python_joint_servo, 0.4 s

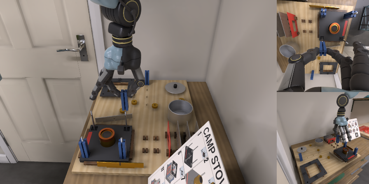R joints 22 35 42 114 -32 45 -134, 632 111 213, -3 0 -100, -99 12 3, 15, tips 0 -21 175, 30 102 173, 0 18 177, -30 95 176. Torso joints 588. Base. Camera 646 -483 634, 5 81 -58, 100 -7 -2
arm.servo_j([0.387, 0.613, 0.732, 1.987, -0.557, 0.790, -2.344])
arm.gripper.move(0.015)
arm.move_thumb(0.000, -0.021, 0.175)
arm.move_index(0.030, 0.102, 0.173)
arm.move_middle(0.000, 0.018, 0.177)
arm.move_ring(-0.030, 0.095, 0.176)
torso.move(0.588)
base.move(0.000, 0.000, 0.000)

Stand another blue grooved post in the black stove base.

arm.servo_j([0.378, 0.631, 0.723, 1.982, -0.564, 0.790, -2.339])
arm.gripper.move(0.000)
arm.move_thumb(0.000, -0.001, 0.166)
arm.move_index(0.030, 0.102, 0.174)
arm.move_middle(0.000, -0.014, 0.161)
